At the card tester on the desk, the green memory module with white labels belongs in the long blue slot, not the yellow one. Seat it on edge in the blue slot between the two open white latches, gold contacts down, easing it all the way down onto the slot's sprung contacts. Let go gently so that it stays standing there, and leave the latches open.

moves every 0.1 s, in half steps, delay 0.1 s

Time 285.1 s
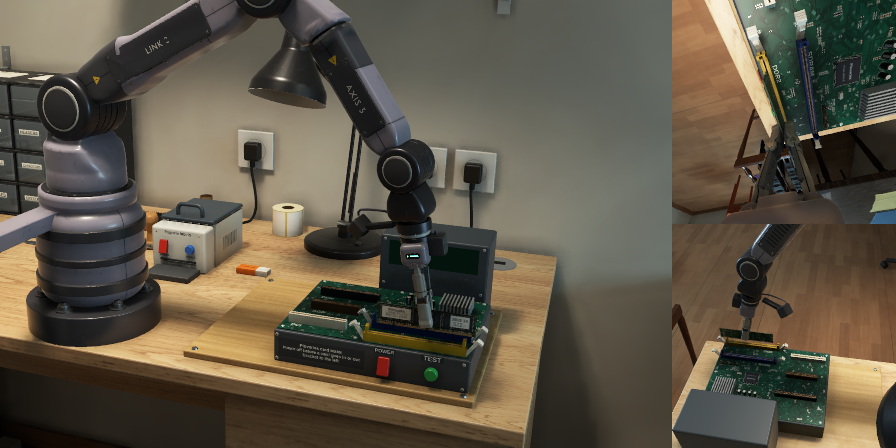C517 R533605496519598496529498596001

R498496544498500495500
R500500543
R502504530
R502504519
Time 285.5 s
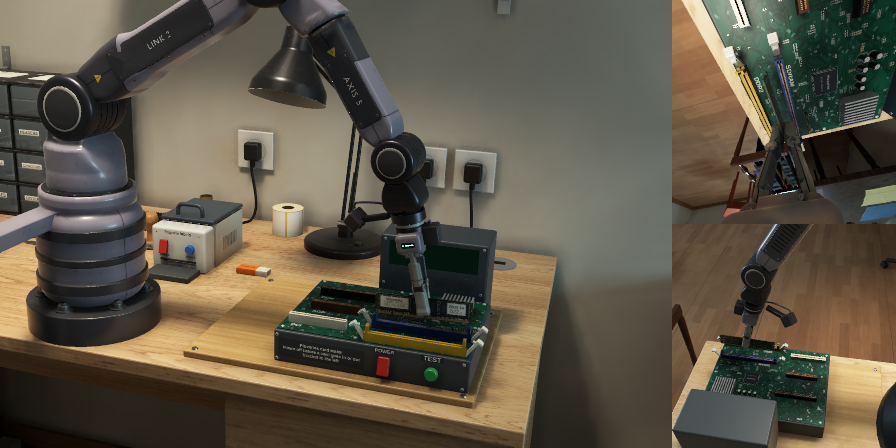C517 R532604504522597495529499596001

R501504507
hold
hold
R500500500
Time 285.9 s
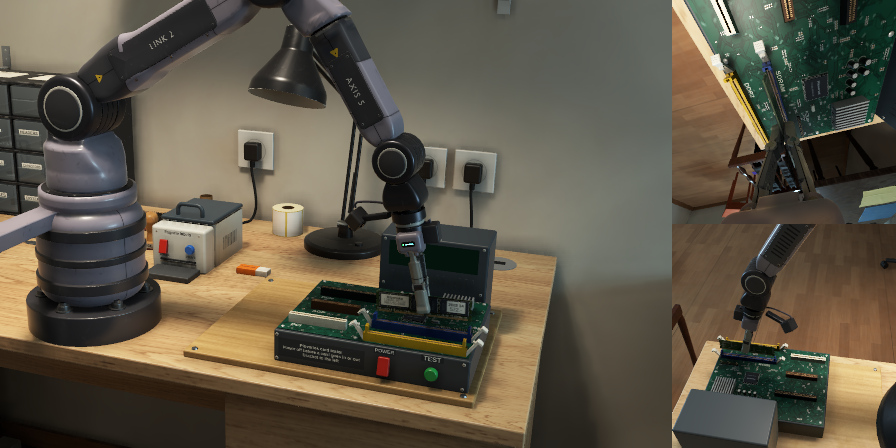C517 R533605506522598495529498596001

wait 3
R499504502498500499500
R501508503496500498500
R501508503
R500506500
R498504499
